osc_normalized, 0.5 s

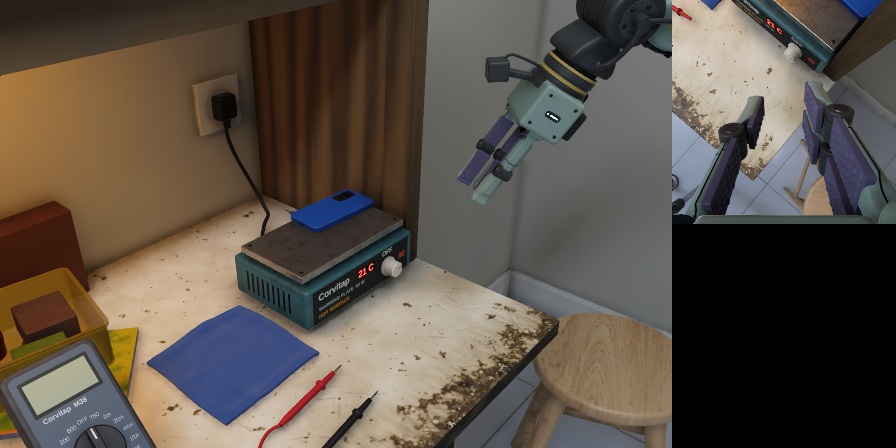R 540 445 171, 7 51 -86, 100 -9 2, 34. Camera -186 646 523, 87 -2 -49, -4 -100 -2

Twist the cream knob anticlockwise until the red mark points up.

[-0.035, 0.107, -0.229, 0.325, 0.078, -0.435, 0.44]
